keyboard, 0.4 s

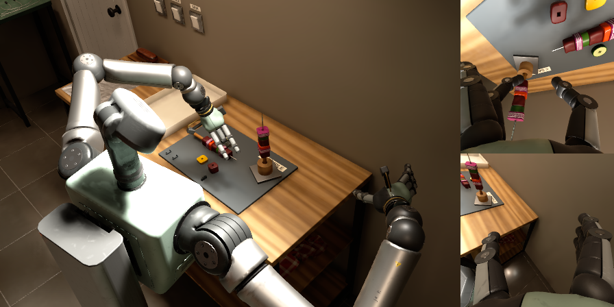R 330 931 881, 8 42 91, 94 -33 6, 126, tips 0 -75 145, 23 74 147, 0 74 147, -23 74 147. L -113 1067 1283, 37 93 6, -25 3 97, 47, tips 0 34 145, 23 -99 133, 0 -30 146, -23 -102 130. Base. Camera 1249, -6 66 75, 100 9 0

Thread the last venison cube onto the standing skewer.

L> a53 f65 w12 q11 j1 thumb 0 2 1 index 0 -1 0 middle 0 -3 0 ring 0 -2 -2
